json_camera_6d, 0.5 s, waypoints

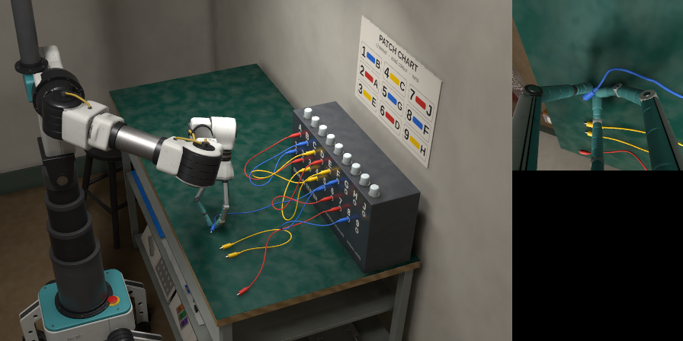R -121 165 2282, -9 97 21, 100 8 2, 4, tips 0 -15 196, 1 2 195, -7 3 198. Base. Camera 1489, 0 -81 -59
{"arm": {"position": [-0.121, 0.165, 2.282], "rotation": [-0.002, -0.211, 0.978, 0.996, 0.085, 0.020], "gripper": 0.004, "thumb": [0.000, -0.015, 0.196], "index": [0.001, 0.002, 0.195], "middle": [-0.007, 0.003, 0.198]}, "base": [0.000, 0.000, 0.000]}

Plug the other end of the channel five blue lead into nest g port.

{"arm": {"position": [-0.113, 0.132, 2.252], "rotation": [-0.109, -0.208, 0.972, 0.993, 0.019, 0.115], "gripper": 0.013, "thumb": [0.000, 0.003, 0.192], "index": [-0.015, -0.009, 0.187], "middle": [0.016, -0.009, 0.187]}, "base": [0.000, 0.000, 0.000]}
